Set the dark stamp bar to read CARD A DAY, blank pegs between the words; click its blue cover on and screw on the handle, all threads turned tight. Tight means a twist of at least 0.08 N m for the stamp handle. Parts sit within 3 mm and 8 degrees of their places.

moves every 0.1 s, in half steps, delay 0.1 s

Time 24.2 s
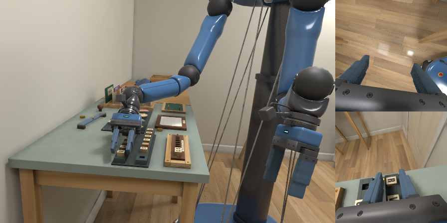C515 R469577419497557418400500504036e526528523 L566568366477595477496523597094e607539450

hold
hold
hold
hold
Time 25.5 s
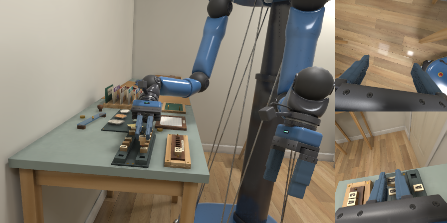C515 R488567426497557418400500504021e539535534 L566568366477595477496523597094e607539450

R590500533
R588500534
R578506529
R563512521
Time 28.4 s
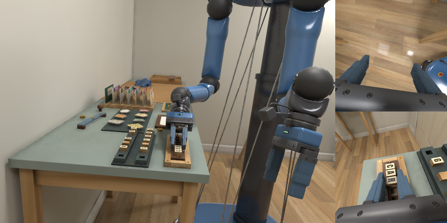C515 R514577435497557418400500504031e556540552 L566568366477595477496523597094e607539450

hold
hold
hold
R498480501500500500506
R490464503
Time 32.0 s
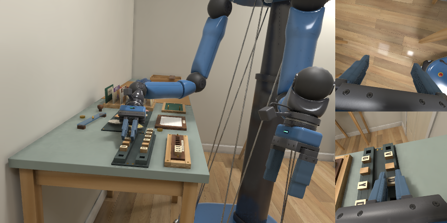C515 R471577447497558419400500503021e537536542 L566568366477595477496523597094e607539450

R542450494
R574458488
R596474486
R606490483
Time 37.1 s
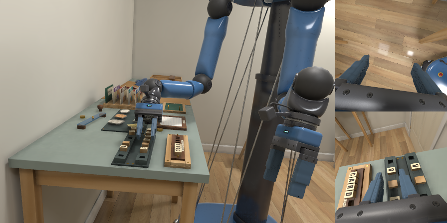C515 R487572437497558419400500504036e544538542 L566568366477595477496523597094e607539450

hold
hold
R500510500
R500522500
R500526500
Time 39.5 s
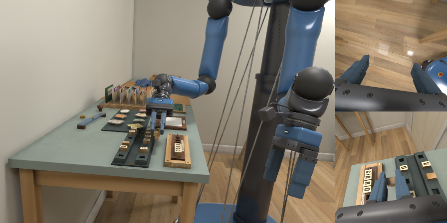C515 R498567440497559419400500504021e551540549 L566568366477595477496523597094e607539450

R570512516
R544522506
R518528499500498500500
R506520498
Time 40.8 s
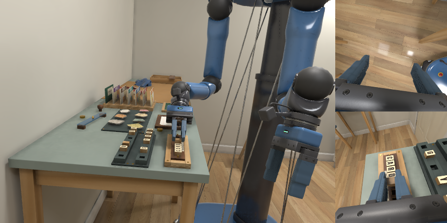C515 R514574443498559419400500503021e559540558 L566568366477595477496523597094e607539450

R501528502
R500534500
R500526500
hold
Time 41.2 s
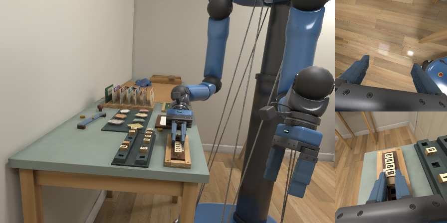C515 R514577443497557418400500503021e559540558 L566568366477594477495523597094e607539450

hold
hold
R501512502
R501504502504500499510
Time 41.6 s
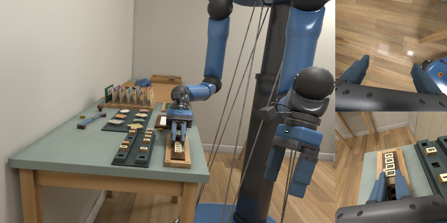C515 R514577443497557418400500503021e559540558 L566568366477594477495523597094e607539450

R501502502504500499509
hold
hold
R500500500
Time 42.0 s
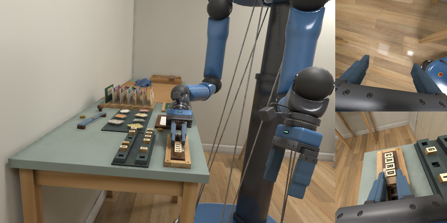C515 R514577443498558419400500503030e559540558 L566568366477595477496523597094e607539450

hold
hold
hold
R499478502500500500506
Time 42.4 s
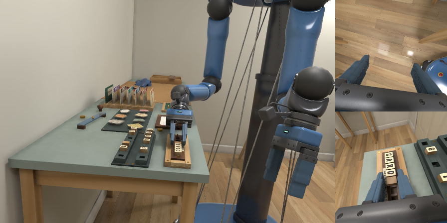C515 R514577443498558419400500503030e559540558 L566568366477595477496523597094e607539450

R490460507
R460468520
R429484534
R413494543
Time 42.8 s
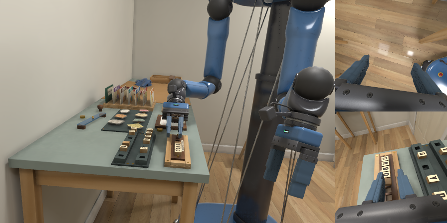C515 R508571447498558419400500503035e559540558 L566568366477595477495523597094e607539450

R411500546
R411504546
R410504546502502501500
R411502546
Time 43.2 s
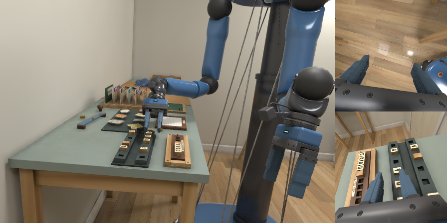C515 R489571457498558419400501503036e555540554 L566568366477595477496523597094e607539450

R419502541
R436502532
R457500523
R479500513
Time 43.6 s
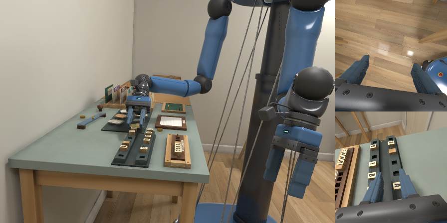C515 R473572465497559419400500504036e546539550 L566568366477595477496523597094e607539450

hold
hold
hold
R500512500
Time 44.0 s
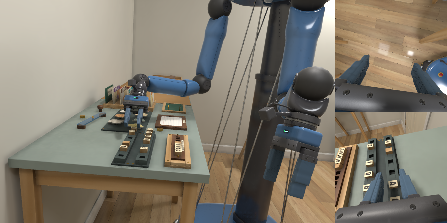C515 R471572466497559419400500504036e545539550 L566568366477595477496523597094e607539450

R500524500
R500526500
R500522500
hold
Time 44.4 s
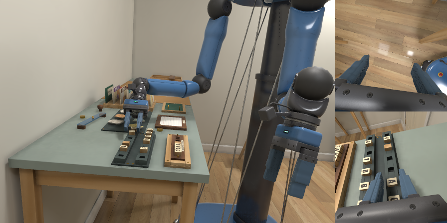C515 R471576466497559419400500504036e545539550 L566568366477595477496523597094e607539450

R500502500
hold
R502500499500500500464
hold
R500500500
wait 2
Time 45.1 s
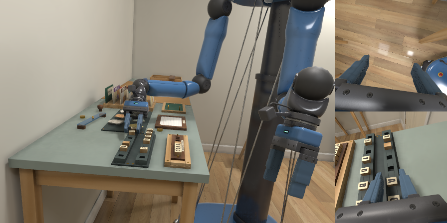C515 R471577466497559419400500504030e545539550 L566568366477595477496523597094e607539450

hold
hold
hold
R500480500
R506460498
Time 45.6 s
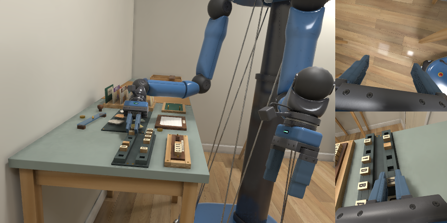C515 R471577466497559419400500504021e544539550 L566568366477595477496523597094e607539450

R528452489
R554454479
R575470471
R586488468
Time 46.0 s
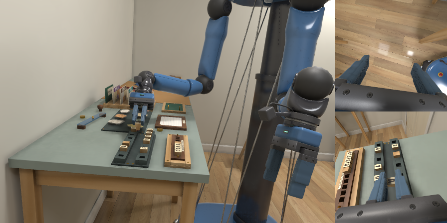C515 R479567463497559420400500504021e548539551 L566568366477595477496523597094e607539450

R590498464
R588498465
R588498467
R586500468
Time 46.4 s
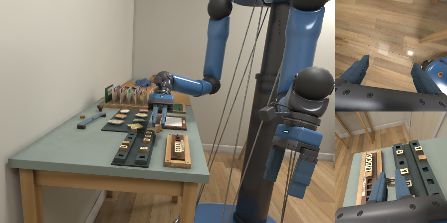C515 R499566455497559420400500504021e558540556 L566568366477595477496523597094e607539450

R574506469500498500500
R559514474
R537522483
R516526491
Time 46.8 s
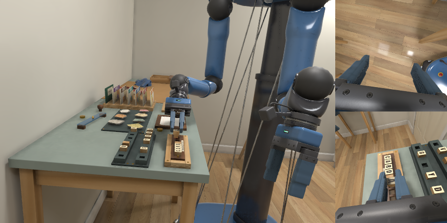C515 R514569449497559420400500503021e561540561 L566568366477595477495523597094e607539450

R503518497
hold
hold
R500498500
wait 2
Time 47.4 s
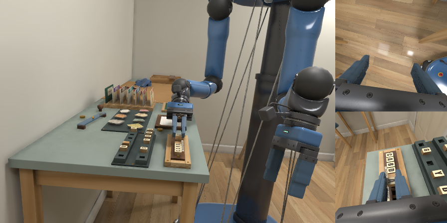C515 R515572448497559420400500503021e561540561 L566568366477595477496523597094e607539450

R500502500
R500506500
R500510500
R500514500
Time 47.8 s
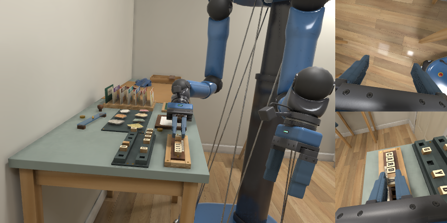C515 R514573448497559420400500503021e561540561 L566568366477595477496523597094e607539450

R500518500
R500520500
R500528500
R500536500
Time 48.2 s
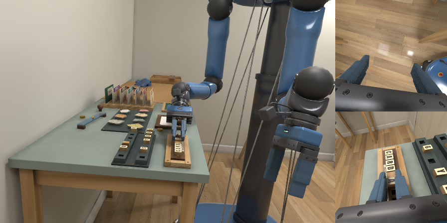C515 R514575448497559419400500503021e561540561 L566568366477595477495523597094e607539450

R500530500
hold
hold
hold
R500512500
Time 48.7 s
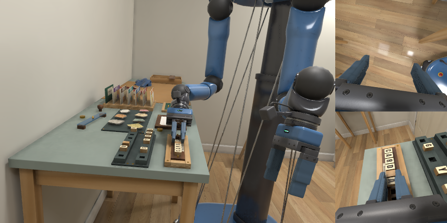C515 R514577448497558418400499503021e561540561 L566568366477594477495523597094e607539450

R500504500504500499510
R500502500504500499509
hold
hold
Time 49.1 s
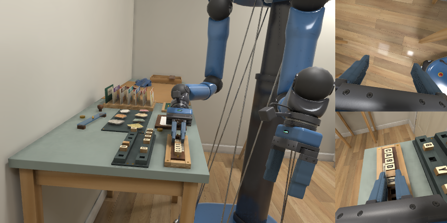C515 R514577448497559419400500503021e561540561 L566568366477595477496523597094e607539450

hold
hold
hold
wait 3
R498480501500500500506
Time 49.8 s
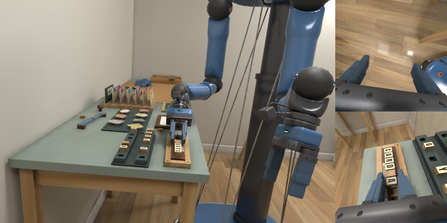C515 R514577448497559419400500503030e561540561 L566568366477595477496523597094e607539450

R491464498
R462468491
R430480482
R412492479
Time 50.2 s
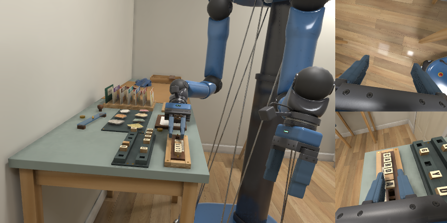C515 R511572447497559419400500503030e560540559 L566568366477595477495523597094e607539450

R408500478
R408504478
R408502478498500501500
R410502479
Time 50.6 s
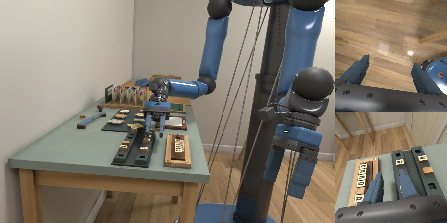C515 R491571442498559419400500503036e548539547 L566568366477595477496523597094e607539450

R415502482
R435502486
R457500490500502500500
R480500496
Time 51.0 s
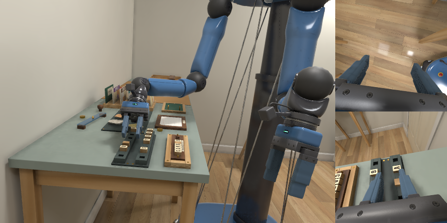C515 R473572438498558419400500503036e535535538 L566568366477595477496523597094e607539450

hold
R501500502
hold
R500502500
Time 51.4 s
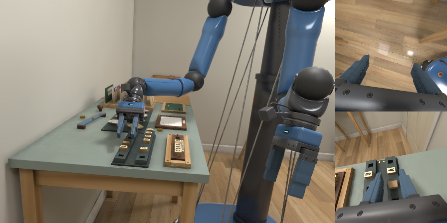C515 R470572438497558419400500504036e534534536 L566568366477595477496523597094e607539450

R500512500
R500522500
R500524500
R501520502
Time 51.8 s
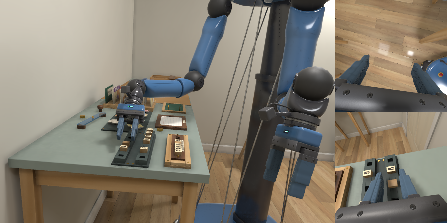C515 R470575438497558419400500504036e533534536 L566568366477595477496523597094e607539450

R501512502
hold
hold
R500498500500500500464
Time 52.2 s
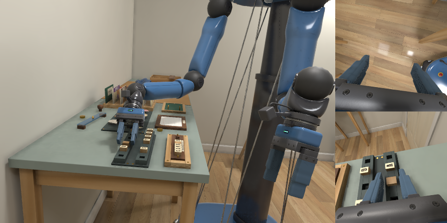C515 R470577438497558419400500504036e533534536 L566568366477595477496523597094e607539450

hold
hold
hold
hold
hold
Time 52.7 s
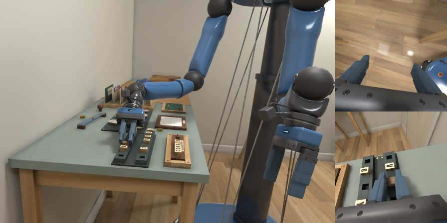C515 R470577438497558419400500504021e533534536 L566568366477595477496523597094e607539450

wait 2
R500480500
R507460502
R528452510
R554454519
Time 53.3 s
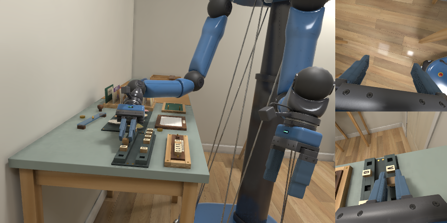C515 R471573438497558419400500504021e534535537 L566568366477595477496523597094e607539450

R575470525
R586488530
R590498533
R591500531
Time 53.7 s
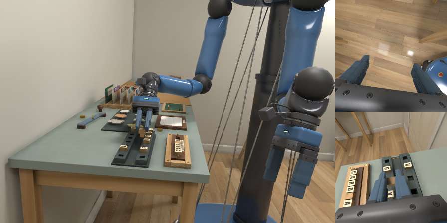C515 R485567443497559419400500504021e546539545 L566568366477595477496523597094e607539450

R591500531
R587500532
R577506527
R562512519500498500500
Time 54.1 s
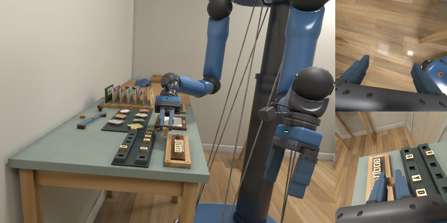C515 R505566450497559419400500504021e559540558 L566568366477595477496523597094e607539450

R538522507
R515526500
R504518499
hold
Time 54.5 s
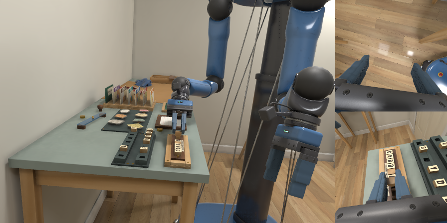C515 R515571452497558419400500503021e564540564 L566568366477595477495523597094e607539450

R500500500
R500500500
hold
R500502500
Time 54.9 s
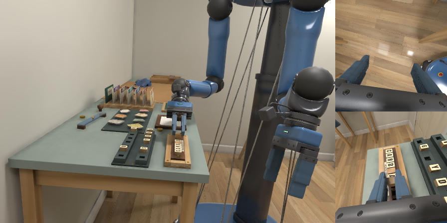C515 R515572452497559419400500503021e564540564 L566568366477595477496523597094e607539450

R500506500
R500510500
R501514502
R501516502
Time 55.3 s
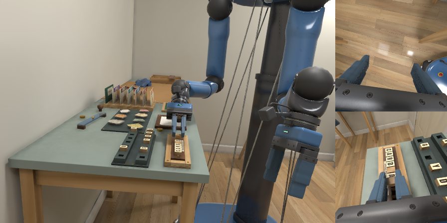C515 R515573452497558419400500503021e564540564 L566568366477595477496523597094e607539450

R500520500
R500528500
R500532500
R500524500
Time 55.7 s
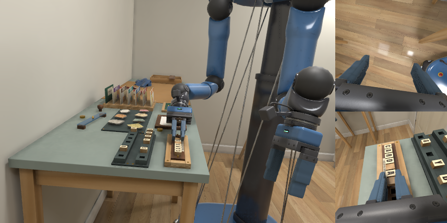C515 R515577452497558418400500503021e564540564 L566568366477595477495523597094e607539450

hold
hold
hold
R500512500
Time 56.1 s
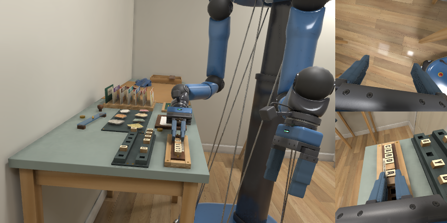C515 R515577452497557418400500503021e564540564 L566568366477594477495523597094e607539450

R500504500504500499510
R500502500504500499509
hold
hold
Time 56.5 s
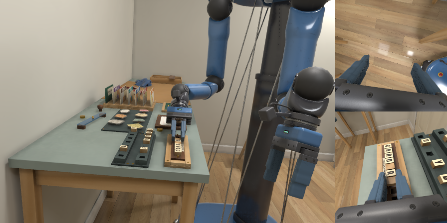C515 R515577452497558419400500503030e564540564 L566568366477595477496523597094e607539450

hold
hold
hold
R500498500
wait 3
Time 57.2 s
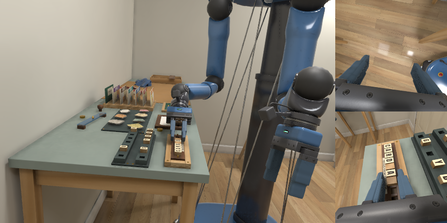C515 R515577452497558419400500503030e564540564 L566568366477595477496523597094e607539450

R496478501500500500506
R486460502
R454468506
R419488510502500499500
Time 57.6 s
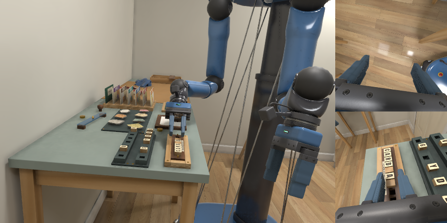C515 R512572453497558419400500503036e563540564 L566568366477595477496523597094e607539450

R403500511
R403504511502500501500
R424504511
R450502507
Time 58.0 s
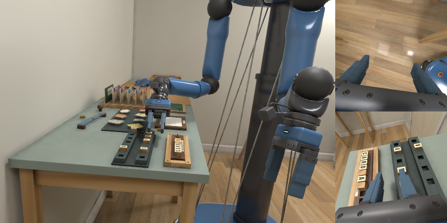C515 R492572455497559420400500503036e556540555 L566568366477595477496523597094e607539450

R476502505
R494500502
hold
hold
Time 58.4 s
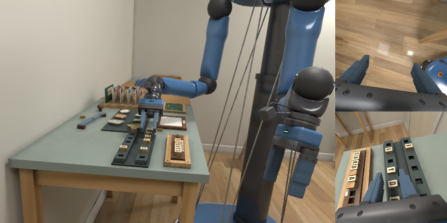C515 R487572456497560420400500503036e552540552 L566568366477595477496523597094e607539450

R500512500
R500522500
R500524500
R500522500
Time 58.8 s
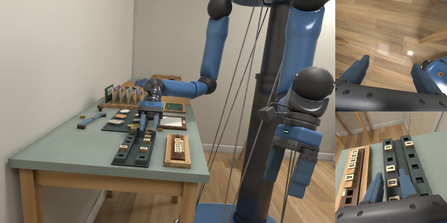C515 R487575456497560420400500503036e552540552 L566568366477595477496523597094e607539450

R500512500
hold
hold
R501500502500500500464
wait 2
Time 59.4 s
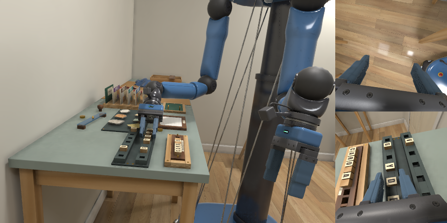C515 R487577456497560420400500503036e552540552 L566568366477595477496523597094e607539450

hold
hold
hold
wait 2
R500478500
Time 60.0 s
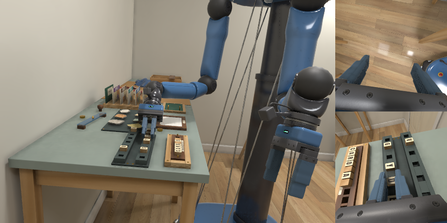C515 R487577456497560420400500503021e552540552 L566568366477595477496523597094e607539450

R506458500
R532452503
R562454504
R585470505
